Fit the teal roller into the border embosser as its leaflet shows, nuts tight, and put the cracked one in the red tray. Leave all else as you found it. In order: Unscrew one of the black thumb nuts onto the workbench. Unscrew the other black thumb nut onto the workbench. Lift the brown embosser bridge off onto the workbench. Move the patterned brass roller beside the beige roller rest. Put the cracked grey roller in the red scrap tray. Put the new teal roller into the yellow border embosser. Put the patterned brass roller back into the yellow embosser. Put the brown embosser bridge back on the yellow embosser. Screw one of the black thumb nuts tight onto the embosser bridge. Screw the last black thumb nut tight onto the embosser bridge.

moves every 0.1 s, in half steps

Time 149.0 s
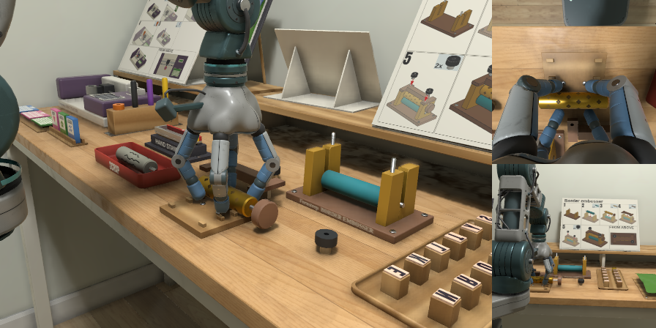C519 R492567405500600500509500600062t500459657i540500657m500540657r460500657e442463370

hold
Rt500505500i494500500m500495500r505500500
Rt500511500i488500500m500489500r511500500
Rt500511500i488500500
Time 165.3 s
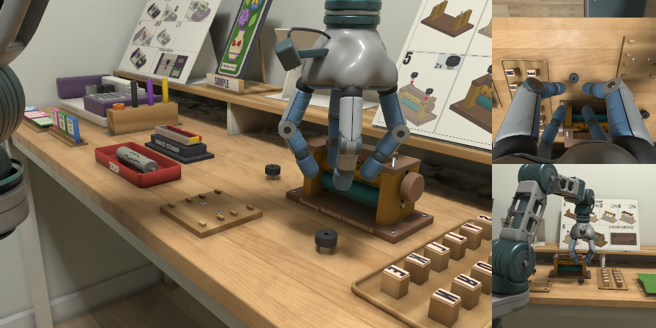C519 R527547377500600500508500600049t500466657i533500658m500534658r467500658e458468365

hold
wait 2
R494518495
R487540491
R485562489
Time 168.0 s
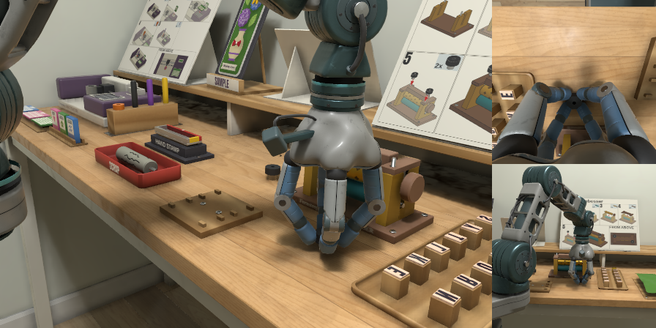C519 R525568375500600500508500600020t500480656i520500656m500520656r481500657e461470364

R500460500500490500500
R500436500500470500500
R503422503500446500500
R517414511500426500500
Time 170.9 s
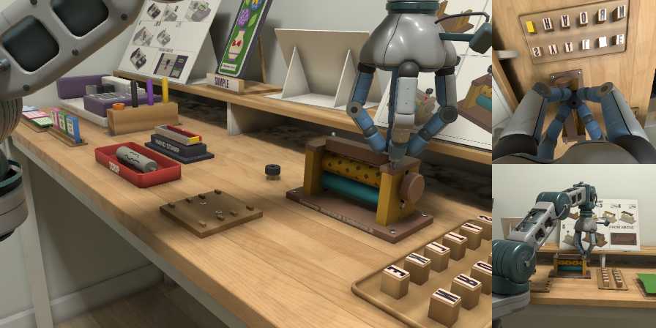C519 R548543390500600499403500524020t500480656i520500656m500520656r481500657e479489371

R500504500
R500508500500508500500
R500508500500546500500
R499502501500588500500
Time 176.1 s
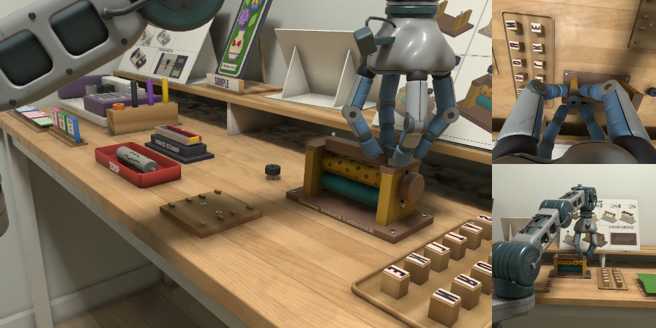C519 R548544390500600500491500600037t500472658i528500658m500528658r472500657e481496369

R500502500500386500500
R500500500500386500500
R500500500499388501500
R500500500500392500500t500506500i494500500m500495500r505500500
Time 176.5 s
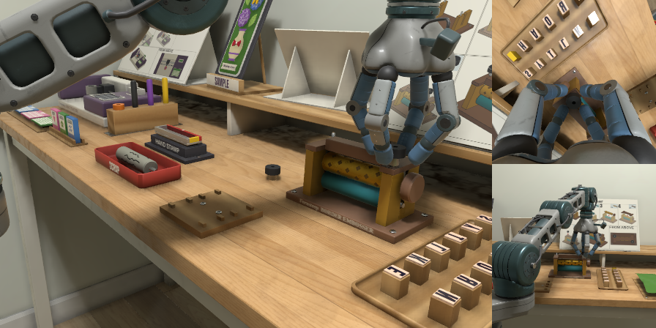C519 R548544390499600500420500560037t500472658i527500658m500528657r472500657e481497369

R501500501500410500500
R499500501500434500500t500506500i494500500m500495500
R500500500499466499500t500505500i496500500m500495500r505500500
Rt500502499i498500499m500499499r501500500
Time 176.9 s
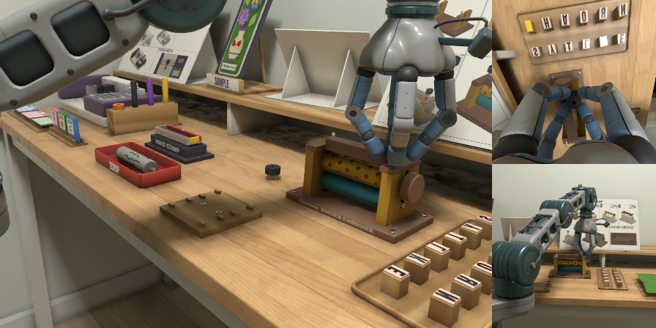C519 R548544390500600499403500524024t500479658i522500658m500522658r478500657e481496369

R500500500500500500500t500506496i490500495m500492496r508500496
Rt500511494i483500491m500484492r515500492
Rt500509496i485500493m500487494r512500494
Ri485500493m500487494
Rt500509496r512500495
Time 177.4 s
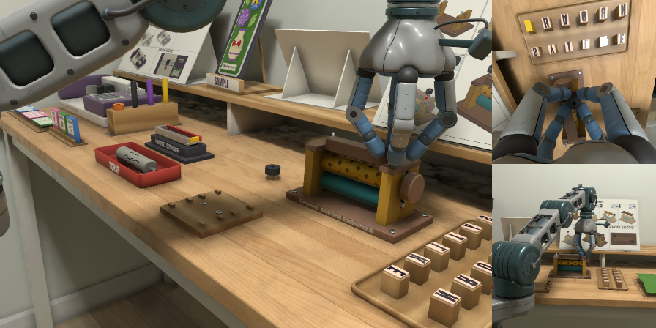C519 R548544390500600499403500524021t500480657i520500657m500520656r480500656e481496369

hold
R500496503
hold
Ri484500492m500486493r513500494
Rt500511494i481500490m500484491r515500492
Rt500512494i479500489m500481490r517500491
R499496501500524500500t500513494i478500488r518500490e500504500
R499496501500568500500
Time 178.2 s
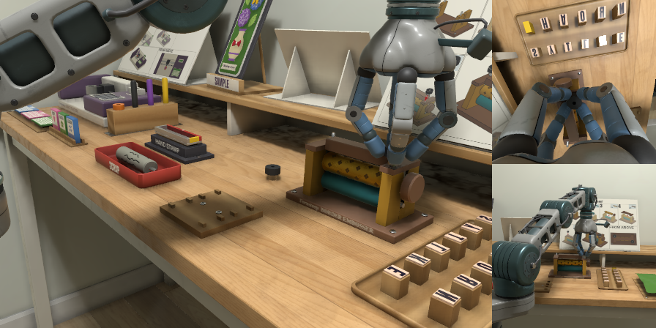C519 R548544390500600499405500531021t500481656i520500657m500520656r480500656e481497369

R499496501500600500500
R499496501500612500500e499496504
R499496501500614500500
R500496503499614499500e499496501
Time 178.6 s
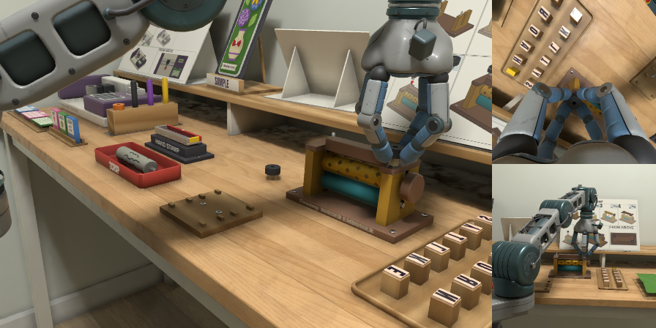C519 R548544390499600500454500589021t500480656i520500657m500520656r480500656e481496369

R500496503499612499500
R499496501500612500500
R500496503501614499500
R500496503500614500500e493486507
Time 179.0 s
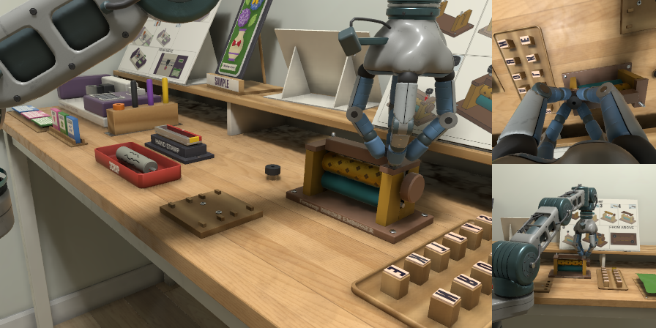C519 R548544390500600500535500594021t500480657i520500657m500520656r480500656e480493370

R500496503500612500500e496490507
R500496503500612500500
R500496503499612499500e492476514
R500496503499614499500
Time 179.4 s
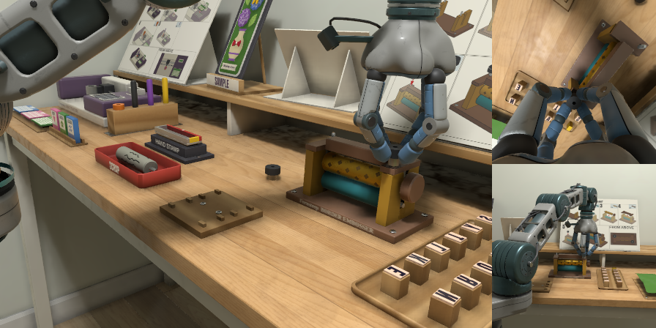C519 R547544389499600500593501537021t500482656i519500657m500521657r480500656e479490372

R503496503500614497500
R506498503500616497500t500509495i480500489m501476487r520500489
R503498500500614497500m501478488
R503498500499614499500m501478488
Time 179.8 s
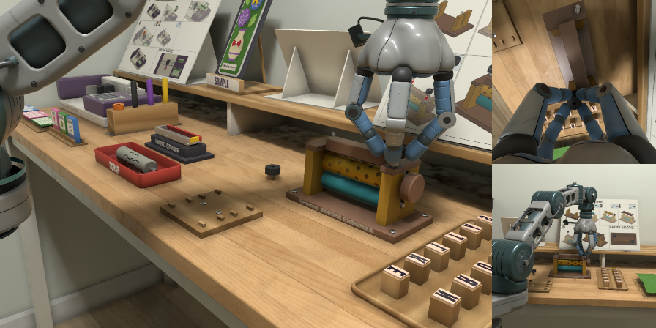C519 R548544390500600500590500456020t500482656i519500656m500521657r480500656e479489377

R503498500499614499500i481500490m501478488
R501498499499614499500
R501498499499612499500
R500498500499612499500
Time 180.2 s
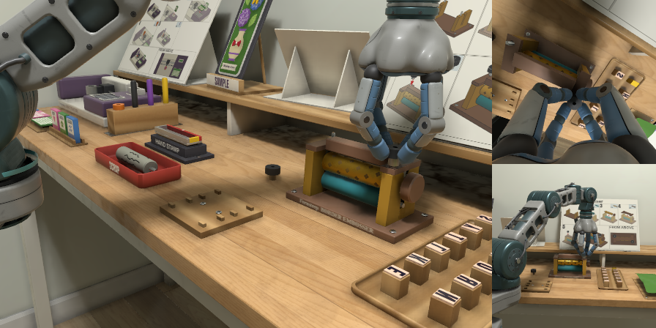C519 R548544390500600500527500404020t500482656i519500656m500521657r480500656e478488382

R499498499499614499500
R499498499500614500500
R499498499500614500500
R499498499500612500500i480501489r520501489
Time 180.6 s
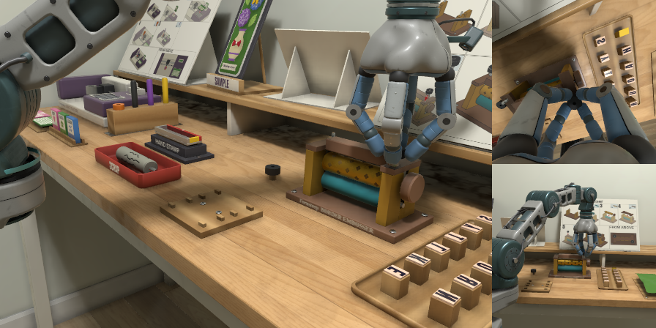C519 R548544390500600500456500410020t500482656i519500657m500521657r480500656e478488384

R497498500500600500500t500505498i490501495m500488494r510501495
R497498500500578500500t500501500i501500500m500501500r501500500
R496498502499524501500t500498500i502500500m500502500r498500500
R496498502499452501500t500496500i504500500m500504500r496500500
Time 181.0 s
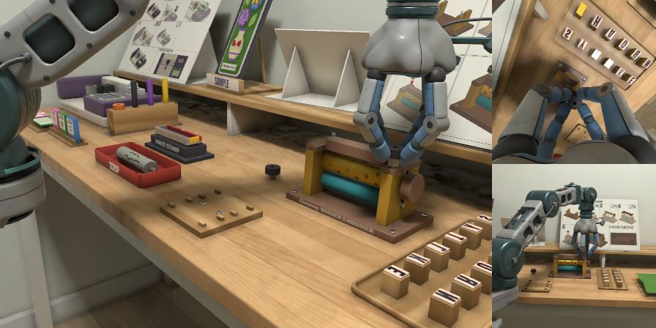C519 R548544390501600500412500453024t500481656i521500657m500523657r479500657e478488383

R497498500500404500500t500493500i506500500m500505500r494500500e500500497
R500500500501386501500t500493500i506500500m500504500e504508504
R500502503501386501500t500494501r497500501e506506503
R499500499500386500500t500497501i502500500
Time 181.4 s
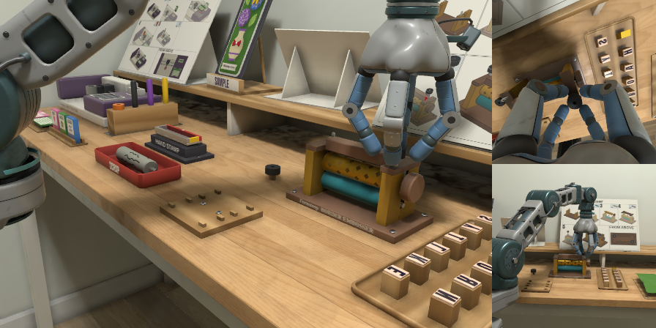C519 R548544390500600500459500409035t500473656i527500657m500527657r473500657e478488383

R500498497500386500500
R500500500500388500500t500501500r499500500e502502489
R500500503500388500500
R500500500500388500500
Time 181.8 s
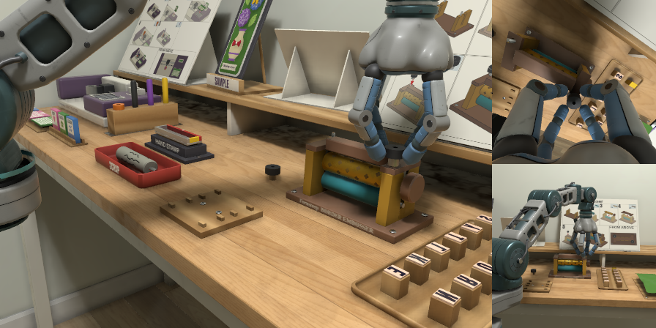C519 R548544390500600500550499413037t500472657i528500657m500528657r472500657e478487380

R499500499501388501500e503508467
R501498499501388501500
R501498499501388501500e507514471
R501498501500388500500e510518468
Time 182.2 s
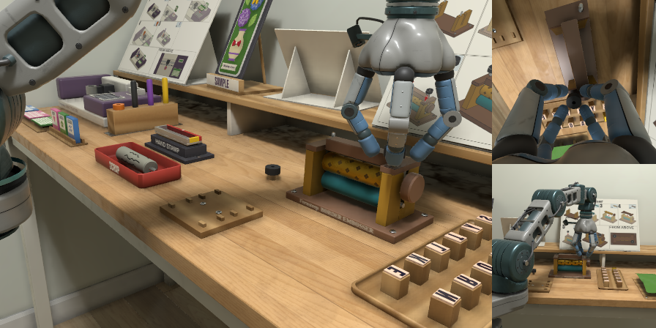C519 R548544390500600500598500479037t500472657i528500657m500528657r472500657e478488374

R501498499500388500500e513526471
R503498497500388500500e513530482
R501502501501388501500e507526498
R497500503501388501500
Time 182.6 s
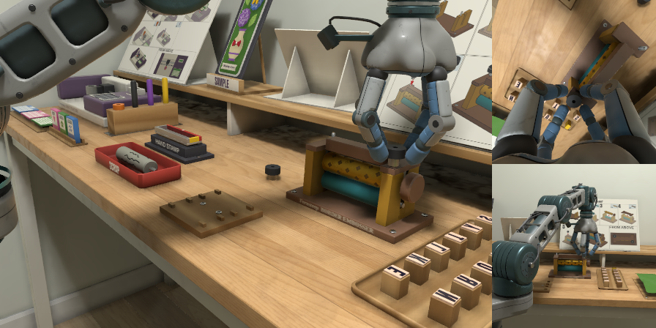C519 R548544390500600500581500558037t500472657i528500657m500528657r472500657e480493370

R499500501500388500500e504516496
R501500499500386500500
R501500499500386500500e506514497
R499498501500388500500
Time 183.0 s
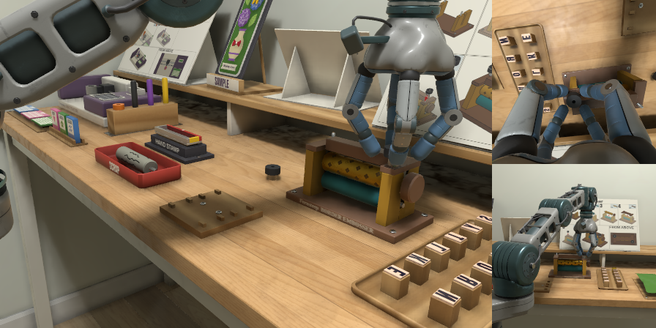C519 R548544390500600500511500599037t500472657i528500657m500528657r472500657e481496370

R499500499500388500500
R500500500500386500500e504510498
R500500500500386500500
R501500499500388500500
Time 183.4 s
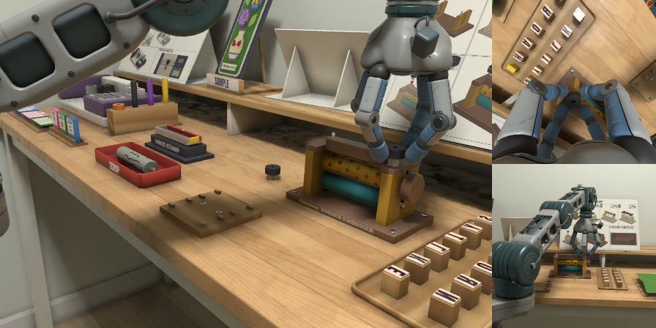C519 R548544390500600500442500581037t500472657i528500657m500528657r472500657e481497369

R500500500500402500500t500504500i496500500m500496500r504500500e501504499
R500500503500422500500
R500500500500450500500t500504500m500496500r504500500
Rt500504500i496500500m500496500r504500500
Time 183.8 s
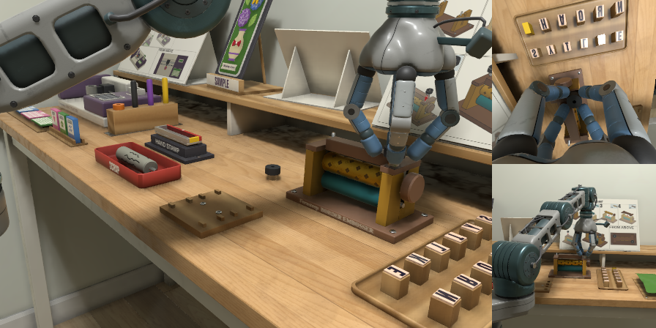C519 R548544390500600500403500526029t500476657i524500657m500524657r475500657e482498369

R500500500500496500500t500504500m500496500r504500500
Ri496500500m500496500r504500500
Rt500502499i497500499m500497499r503500499
R500500500500526500500t500505497i491500496m500491496r508500496
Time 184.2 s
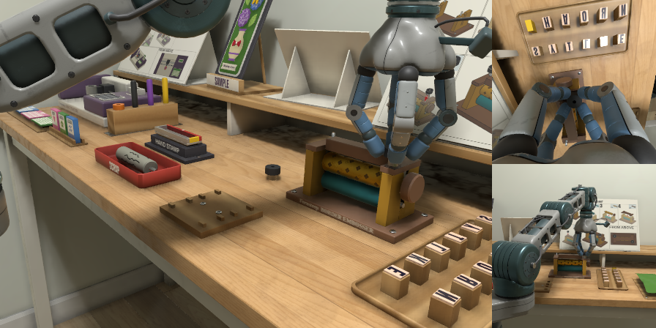C519 R548544390500600500403500524024t500479658i522500657m500521658r479500657e482497369

R500500500500570500500t500509495i486500493m500486493r513500493e497500500
R500498500500600500500t500510495i485500492m500485492r514500493
R500498500500612500500t500510495i483500491m500483491r515500492e499498501
R499498501499614499500t500512494i482500490m500482490r517500491
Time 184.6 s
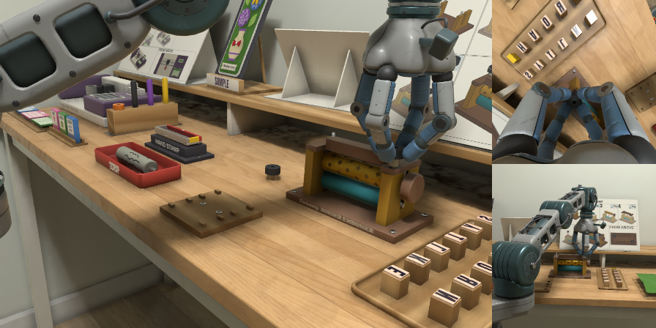C519 R548544390499600500437500577021t500480656i521500656m500520656r481500656e481497369

R499498501499612499500i481500489m500481489r518500490e499494499
R499498501500612500500i481500490
R499498501500614500500m500481490
R499498501500614500500
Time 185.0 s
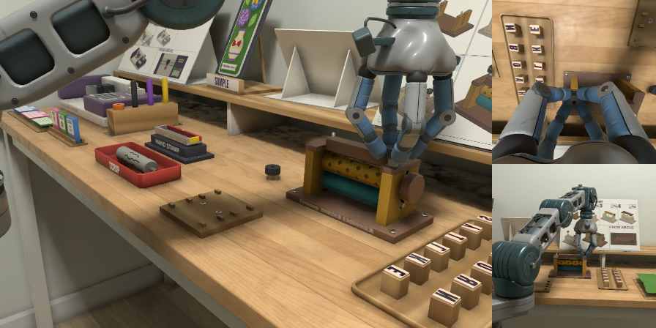C519 R548544390500600500504500600020t500480656i520500656m500519656r481500656e481495369

R499498501500612500500e497494503
R499496501500612500500
R499498501500614500500
R500498503500614500500
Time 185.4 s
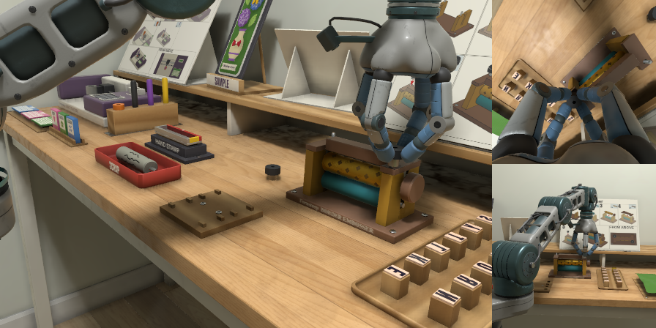C519 R548544389500600500584500555020t500480656i520500656m500520656r481500656e480493370

R500498503500612500500e492480514
R500498503500612500500
R500496503499612499500
R500498503499612499500
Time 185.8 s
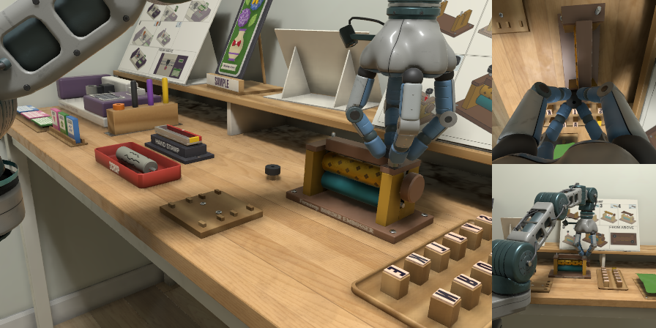C519 R548544389499600500597501475020t500480656i520500656m500519656r481500656e479489374

R500498503499612499500
R500498503500614497500
R500498503499614499500
R500498503499612499500
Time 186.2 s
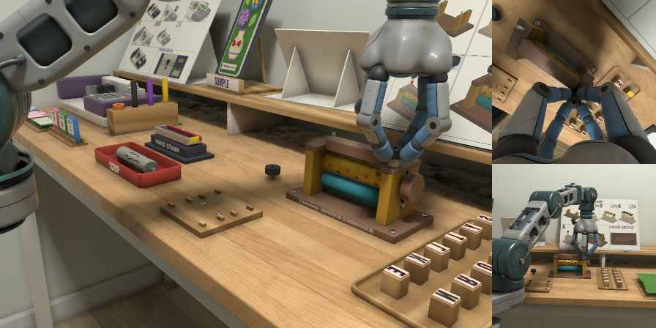C519 R548544389500600500555500417020t500480656i520500656m500520656r481500656e479489381

R500498503499612499500
R500498503499612499500
R501498501500612500500
R501498501500612500500
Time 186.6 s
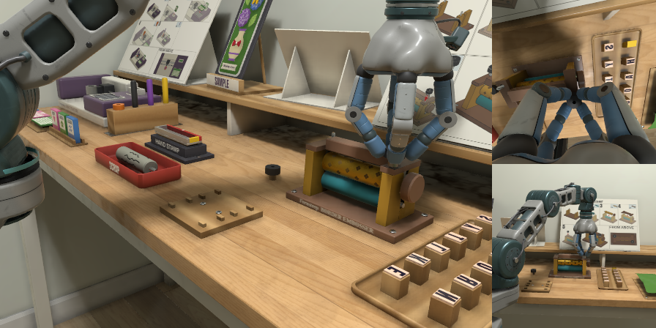C519 R548544390500600500466500406020t500481656i520500656m500520656r481500656e478488383

R501498501500614500500
R501498501499600499500t500506497i490500495m500490495r509500495
R501498501499578499500t500500501i499500500m500501500r499500500
R501498501500524500500t500498500i502500500m500502500r498500500
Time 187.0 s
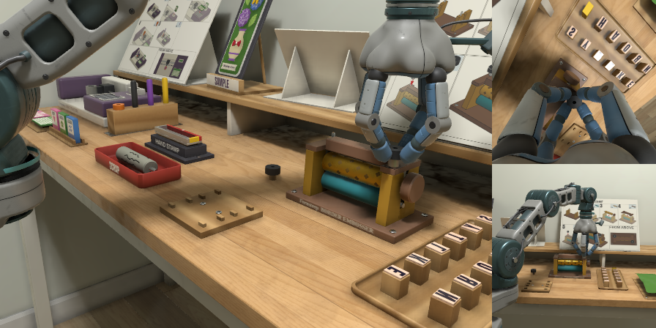C519 R548544390500600500412500452022t500480656i521500656m500521657r480500656e478488383

R500498500500452500500t500496500i504500500m500504500r496500500
R500498500500404500500e499500499
R500498500500388500500t500497500r497500500e501506501
R501500501500386500500m500502500e503506500
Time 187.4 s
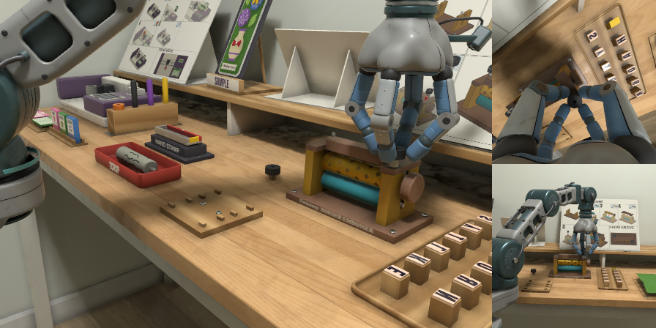C519 R548544390500600500450500413030t500476656i525500656m500525657r476500656e478487383

R500500497500388500500t500498500i501500500r498500500
R499500499500388500500m500502500e503504494
R500500500501388501500t500498501i502500501r498500501
R501500501501386501500t500498501i502500501m500502501r498500501
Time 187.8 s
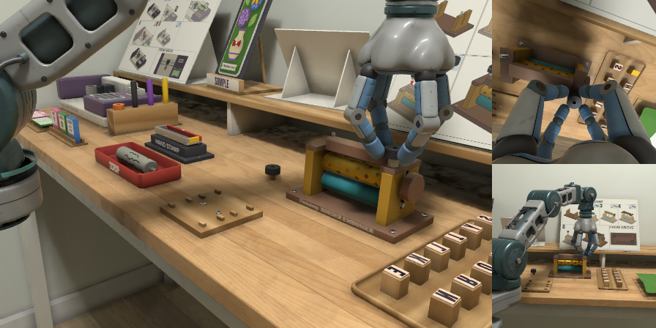C519 R548544390500600500530500405034t500474657i526500657m500526657r475500656e478488381

R499500499500386500500i502500501r498500501
R499498499500388500500e500504476
R500498500501388501500
R501500501501388501500i501500500
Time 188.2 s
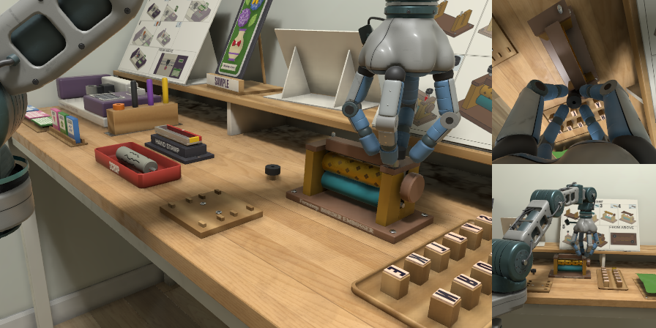C519 R548544390500600500591500459036t500473657i527500657m500528658r473500657e478488376

R501498499500388500500e507512469
R501498499500388500500e512522470
R501498499500388500500e515528478
R501500499500390500500e511526488
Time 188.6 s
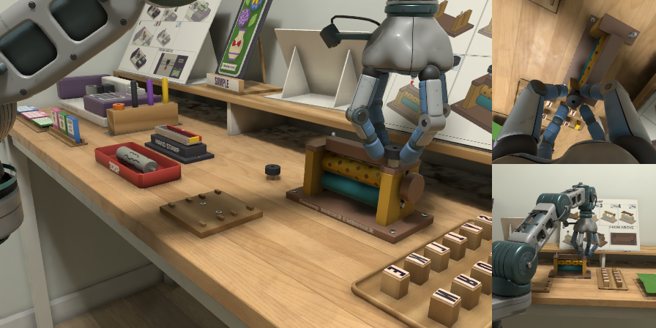C519 R548544390500600500591500541036t500473657i528500657m500528658r473500657e480491370

R499502501501388501500e504518498
R499500501501388501500
R501500501500388500500e506516497
R500500500500386500500r499500500
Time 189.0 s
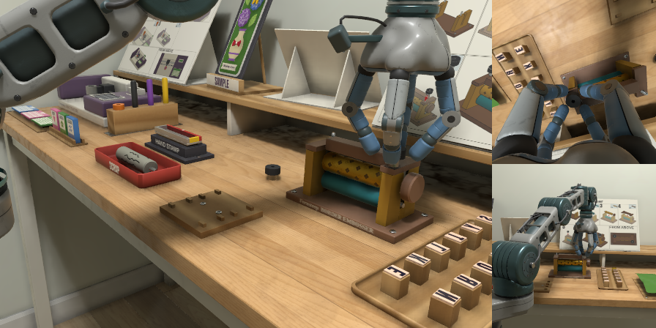C519 R548544390500600500532500595036t500473657i528500657m500528658r473500657e481495370

R501500499500386500500
R500500500500388500500e504510498
R500500500500388500500
R500500500500386500500
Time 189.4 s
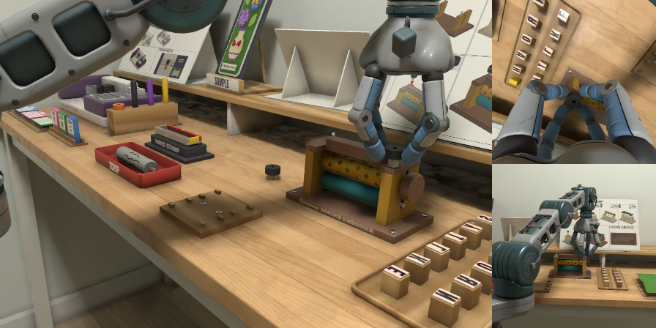C519 R548544390500600500451500587036t500473657i528500657m500528658r472500657e481497369

R499498501500386500500e501506499
R500500500500400500500t500505500i495500500m500494500r504500500
R501500499500424500500
R500500500500452500500t500505500m500494500r504500500
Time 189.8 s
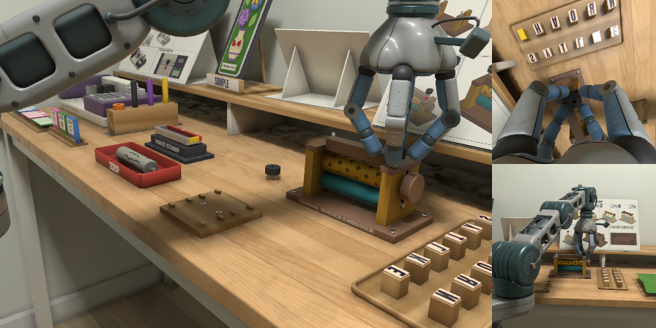C519 R548544390499600500406500533029t500476657i525500657m500524658r474500657e482497369

R499500501500478500500t500504500i495500500m500495500r504500500
Rt500503500r504500500
Rt500501500i499500500m500499499r502500500
Rt500506497i492500496m500491495r507500497
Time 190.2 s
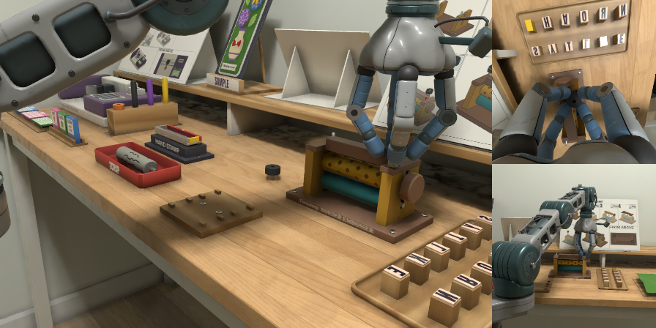C519 R548544390500600500403500524024t500478658i522500658m500521658r478500657e482497369

Rt500511494i484500491m500483491r514500492
Rt500514493i480500489m500479489r518500490
R500500500t500511494i483500491m500481490r515500492
R500500500t500509496i486500494m500485493r511500495
hold
Ri486500493
hold
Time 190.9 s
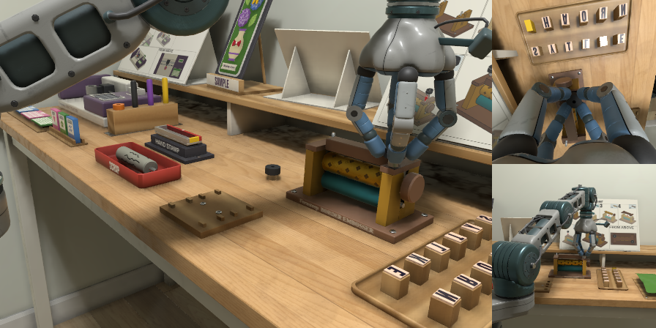C519 R548544390499600500403500524021t500480657i520500657m500520657r480500656e481497369

R500500500500508500500
R500500500500546500500e499504499
R500500500500588500500
R500500500500608500500t500510495i485500492m500484492r512500494e497498500
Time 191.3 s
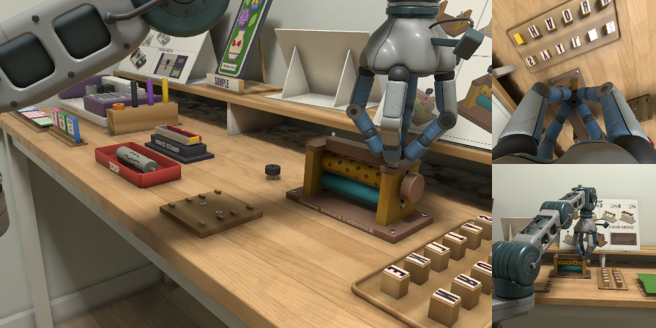C519 R548544390499600500416500554021t500480657i520500657m500520657r480500656e481497369

R500500500500612500500t500511494i483500491m500481490r514500492
R500500500500614500500t500513494i481500490m500479489r517500491e497496500
R499500501500614500500i480500489m500478488
R499500501500612500500t500513494e496492502
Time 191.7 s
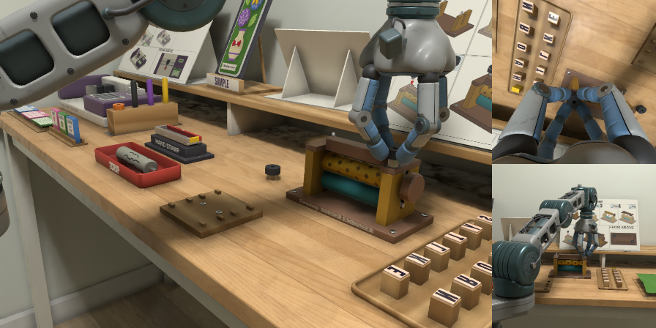C519 R548544390500600501484499599020t500480656i520500656m500519657r481500656e481496369

R499500501500612500500e499494501
R499500501499612501500e499492504
R499500501499614501500
R499500501500614500500e496486504
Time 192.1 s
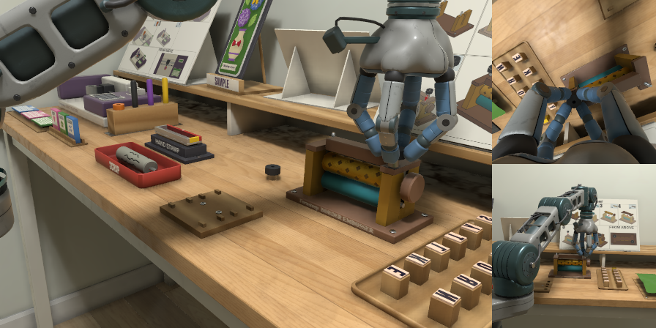C519 R548544390500600500562500578020t500480656i520500656m500519657r481500656e480493370

R499500501500612500500
R499500501500612500500e491480513
R500500503500614500500
R500500503500612500500
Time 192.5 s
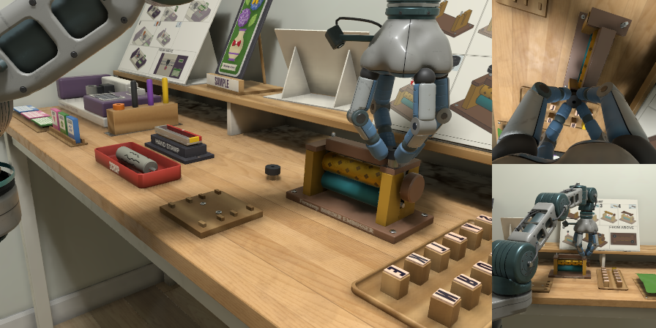C519 R548544389500600501600500506020t500480656i520500656m500519657r481500656e479490372

R500500503500612500500
R500500503499612499500
R500500503497612500500
R500500503500614500500
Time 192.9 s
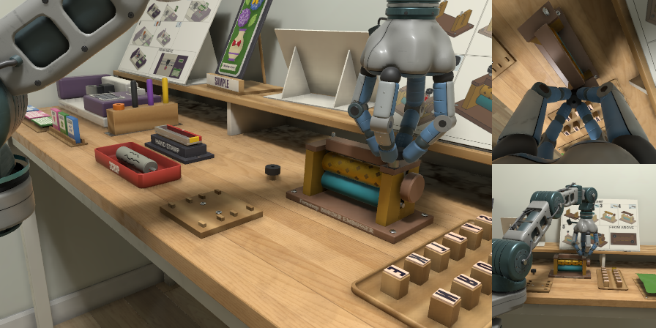C519 R548544389500600500572500430020t500480656i520500656m500519657r480500656e479488379

R500500503500614500500
R500500503499612499500
R500500503499612499500
R500500503500612500500
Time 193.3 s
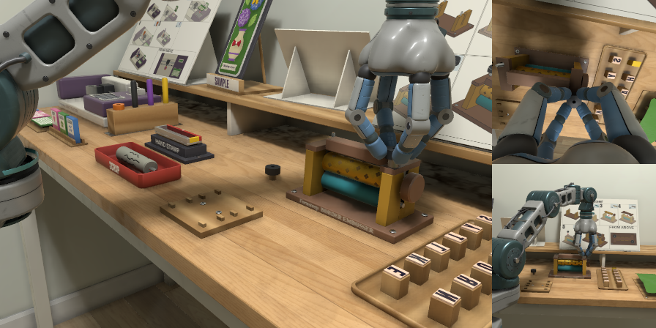C519 R548544389500600500496500400020t500480656i520500656m500519657r481500656e478489383

R500500503500612500500
R500500503500612500500
R501500501500610500500t500510496i485500493m500484492r513500494
R501500501500590500500t500503499i495500498m500494498r504500498
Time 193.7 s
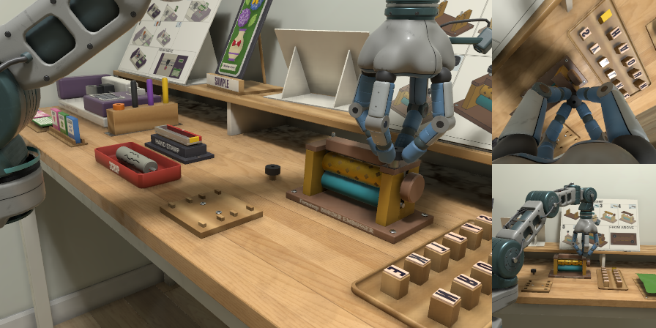C519 R548544390500600500424500435020t500480657i520500656m500519657r481500656e478488384

R501500501500556500500t500499500i501500500m500501500r499500500
R501500501500488500500t500497500i503500500m500503500r497500500
R501500501500424500500t500495500i504500500m500505500r495500500
R501500501500392500500
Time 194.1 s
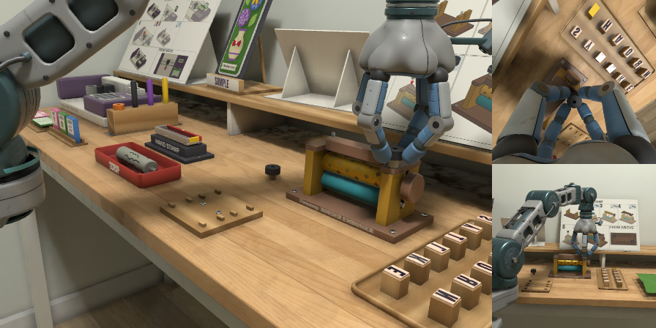C519 R548544390500600500426500433028t500477657i524500657m500523657r477500656e478488384

R500500500500388500500r498500500e501500499
R500500500500388500500
R497500506500386500500t500499500e503504500
R499500499500386500500
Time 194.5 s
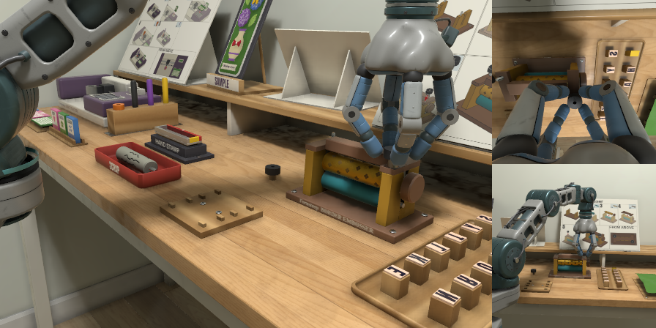C519 R548544390500600499489500401031t500475657i525500657m500525657r475500656e478488383

R500500497501388501500e502504491
R499500499501388501500m500501500
R500500500500388500500t500499501i501500500r499500501
R501500499500386500500t500498501i502500500m500502500r498500501
